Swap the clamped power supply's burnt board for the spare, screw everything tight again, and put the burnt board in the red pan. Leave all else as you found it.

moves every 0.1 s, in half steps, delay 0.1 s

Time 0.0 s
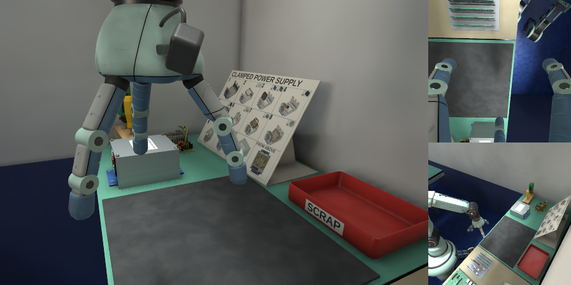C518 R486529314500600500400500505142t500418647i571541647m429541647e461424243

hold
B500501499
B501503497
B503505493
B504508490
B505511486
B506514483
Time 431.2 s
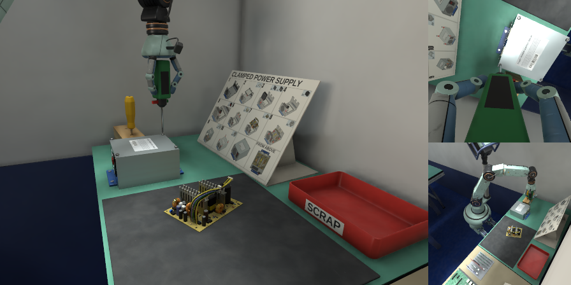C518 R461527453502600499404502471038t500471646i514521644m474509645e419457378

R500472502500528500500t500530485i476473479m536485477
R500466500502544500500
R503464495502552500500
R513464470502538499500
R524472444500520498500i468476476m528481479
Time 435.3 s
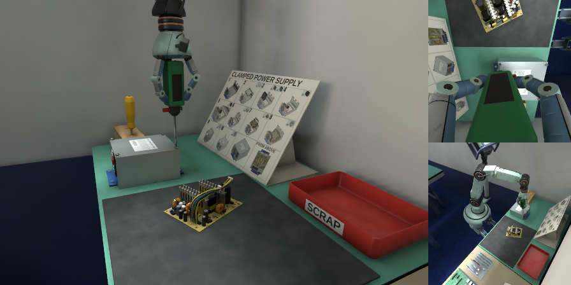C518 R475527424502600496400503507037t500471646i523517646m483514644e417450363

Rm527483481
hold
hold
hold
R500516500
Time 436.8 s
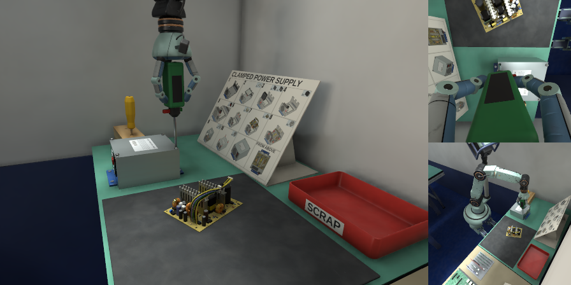C518 R475528424502600496400502507038t500471645i525517646m484515643e417450363

Ri463478476m522480483
Rt500529486i460480476m519478484
Rm517477485
hold
Ri458481476m517475485
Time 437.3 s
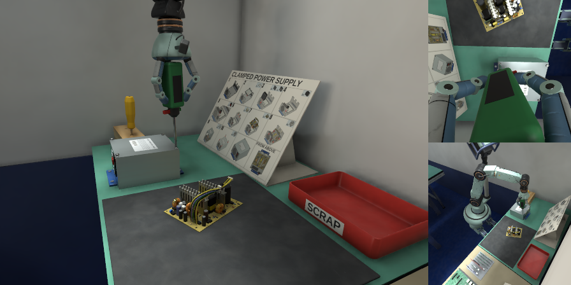C518 R474528424503600496400503505039t500472645i530515646m489518642e417450363

hold
Ri458482476m516475485
R502504499500502502500
R500498498500496502500t501528486i457483475m516474484
R500496498500484502500
R500496498500474502500t501529487i456482473m517474484
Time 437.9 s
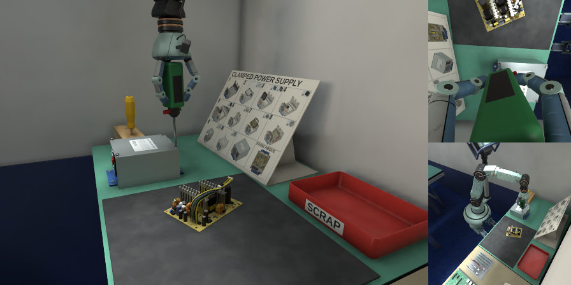C518 R475528424502600495400502500038t500472645i528516646m487516643e417450363

R500496500501472502500
R500494500500474500500t501529486i461480474m522476482
R500486500500482500500t501530485i464480476m525478481
R500478502500496500500t501530485i467479477m527480480
R500474502500518500500i470475477m530483478
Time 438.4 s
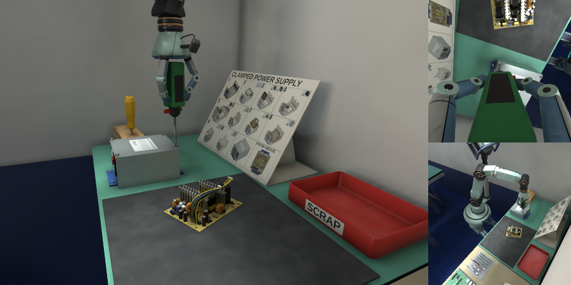C518 R475527424502600496403501477037t500471646i520519646m480511645e416450362

R500468500500536498500
R493466496500542498500
R480462489500538498500
R455464475500524498500i463478474m525480479
R429466462
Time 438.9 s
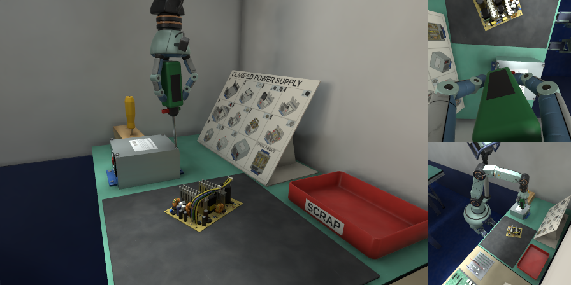C518 R472524423501600496400501505037t500470646i526516647m485513643e415449362

R421498461i466477475m526483480
R421504463498502501500
R417502462
R419502462i467476476m527484480
R436502468
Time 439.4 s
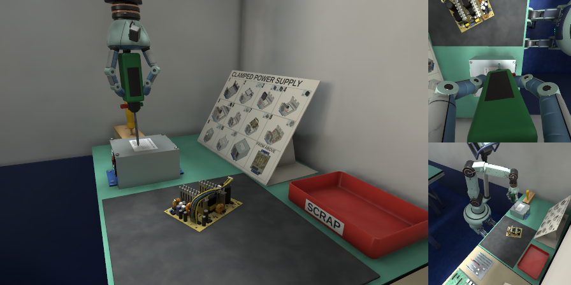C518 R450522412502600496400503508037t500470646i524516647m484512643e402443346

R456502477
R478500489i468475476m527484480
R493500496
hold
hold
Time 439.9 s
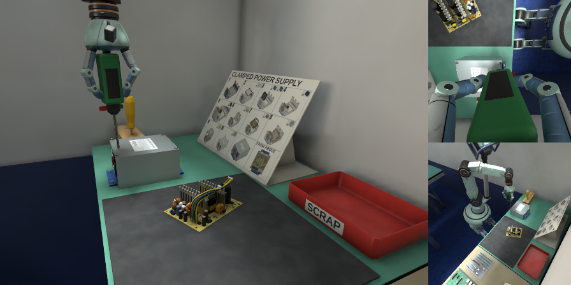C518 R442523408502600496400502508037t500470646i525516647m485513643e397442338

R498504501498500501500i467475476m527485481
R495510505497500503500
R497508505
hold
hold
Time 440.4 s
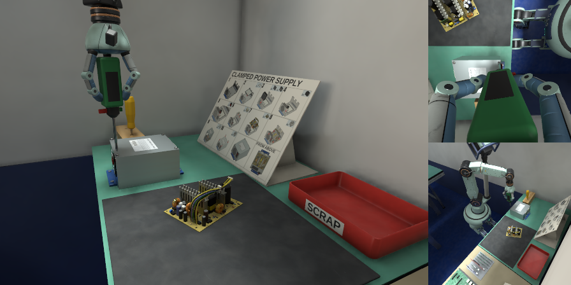C518 R441525409500600494400500507037t500470646i525516647m485513643e398442339

R500500498
R500504498i468474476m527485481
R500508500
R500510500
R500510500
R498510500
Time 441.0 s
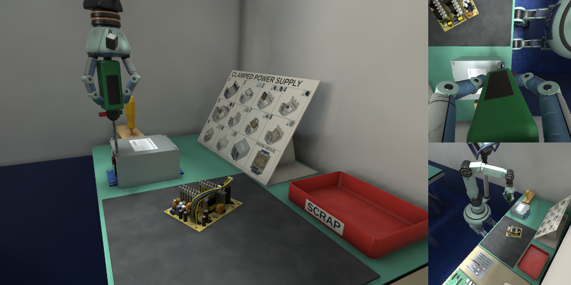C518 R441526409500600495400500507037t500471646i527515647m487514643e399442340

R498514500i466474476m525485482
R500516500
Ri464475476m522484484
Ri461479475m520480483
hold
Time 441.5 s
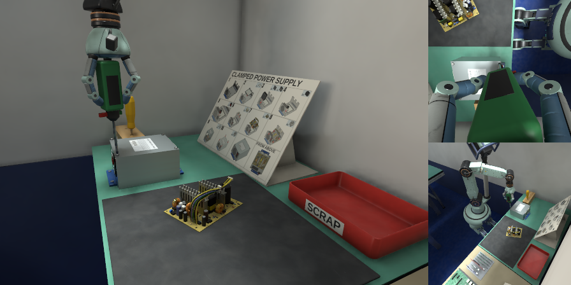C518 R441527409500600494400501507037t500471645i529514647m489515641e399442340

hold
R498514500i463478477m523481483
R498514500
Ri465476477m524482482
hold
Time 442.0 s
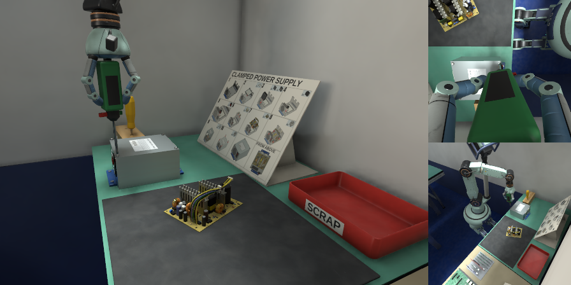C518 R441527409501600494400501507036t500471645i526516646m486514642e399442340

R500514500
hold
R498514500i466476477m525483482
hold
hold
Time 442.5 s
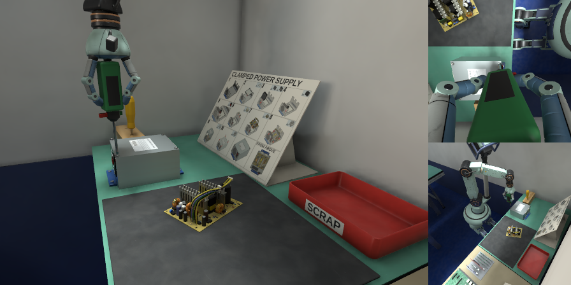C518 R441527409501600494400501507037t500471645i527516646m486514642e399442340

R500514500
hold
Ri466475477m525483482
R498514500
hold
